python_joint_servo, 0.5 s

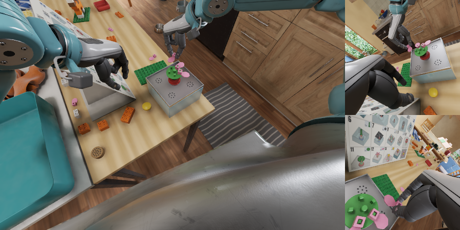R joints 112 58 -105 116 71 -52 40, 522 -203 162, 0 1 -100, 89 45 0, 2, tips 16 34 124, 16 57 126, 7 45 63. L joints 77 22 -56 123 58 -92 38, 430 -2 211, 1 -4 -100, -68 73 -3, 11, tips 15 -28 124, 15 -66 125, 7 -43 74. Torso joints 257. Base. Camera 146 -26 491, 42 -19 -89, -41 -91 0
right.servo_j([1.953, 1.010, -1.826, 2.028, 1.245, -0.914, 0.692])
right.gripper.move(0.002)
right.move_thumb(0.016, 0.034, 0.124)
right.move_index(0.016, 0.057, 0.126)
right.move_middle(0.007, 0.045, 0.063)
left.servo_j([1.336, 0.379, -0.971, 2.147, 1.008, -1.608, 0.669])
left.gripper.move(0.011)
left.move_thumb(0.015, -0.028, 0.124)
left.move_index(0.015, -0.066, 0.125)
left.move_middle(0.007, -0.043, 0.074)
torso.move(0.257)
base.move(0.000, 0.000, 0.000)

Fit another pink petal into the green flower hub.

right.servo_j([2.003, 1.045, -1.766, 2.056, 1.438, -0.937, 0.453])
right.gripper.move(0.000)
right.move_thumb(0.017, 0.045, 0.121)
right.move_index(0.018, 0.045, 0.122)
right.move_middle(0.006, 0.045, 0.063)
left.move_thumb(0.015, -0.027, 0.124)
left.move_index(0.015, -0.065, 0.125)
